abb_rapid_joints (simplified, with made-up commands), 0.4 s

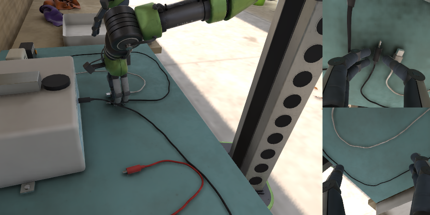R joints -25 32 51 24 -114 39, 532 40 137, 3 2 -100, 98 -17 3, 126, tips 0 -75 146, 12 74 147, -12 74 147. L joints 15 5 71 42 -70 92, 495 260 22, 0 0 -100, 49 -87 0, 22, tips 0 21 145, 12 -19 147, -12 -19 147. Torso joints 845. Base. Camera 378 843 412, -2 -81 -58, -100 -2 6
T_ROB_R: MoveAbsJ [-25.4,32.0,51.5,24.2,-113.8,38.6], v10, fine, tool0;
T_ROB_R: g_MoveTo 126.1;
T_ROB_R: Set_thumb [0.0,-74.9,145.6];
T_ROB_R: Set_index [11.5,73.6,146.7];
T_ROB_R: Set_middle [-11.5,73.6,146.7];
T_ROB_L: MoveAbsJ [14.8,4.6,71.4,41.5,-69.8,91.7], v10, fine, tool0;
T_ROB_L: g_MoveTo 22.5;
T_ROB_L: Set_thumb [0.0,20.5,145.1];
T_ROB_L: Set_index [11.5,-19.2,146.6];
T_ROB_L: Set_middle [-11.5,-18.9,146.9];
Set_torso [845.0];
Set_base [0.0,0.0,0.0];

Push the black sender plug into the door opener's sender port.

T_ROB_R: MoveAbsJ [-25.4,32.1,51.4,24.2,-113.8,38.5], v10, fine, tool0;
T_ROB_L: MoveAbsJ [14.8,5.2,69.4,41.9,-68.7,90.7], v20, fine, tool0;
T_ROB_L: g_MoveTo 7.8;
T_ROB_L: Set_thumb [0.0,13.7,145.1];
T_ROB_L: Set_index [11.5,-10.8,146.6];
T_ROB_L: Set_middle [-11.5,-9.7,146.4];
Set_base [0.1,0.0,0.0];
